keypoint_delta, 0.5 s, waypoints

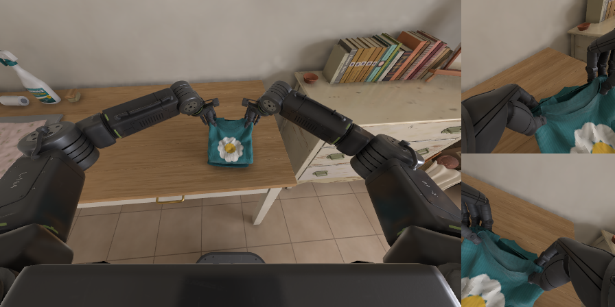R 61 467 477, -32 94 -13, -1 13 99, 3, tips 12 27 105, 18 43 106, 5 42 106, -11 39 102, -23 40 92. L -62 465 476, 32 94 -12, 1 -13 -99, 0, tips 14 -34 103, 17 -48 106, 2 -47 105, -11 -41 102, -23 -42 92. Base. Head 0 54. Camera 1402, 0 82 58, 100 0 0

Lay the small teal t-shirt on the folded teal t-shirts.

R502537547498491473498495463t506538479i497478488m499487493r500500500l500501500 L500538550501487460501496467t504470483i499521490m501510495r500500500l500500500
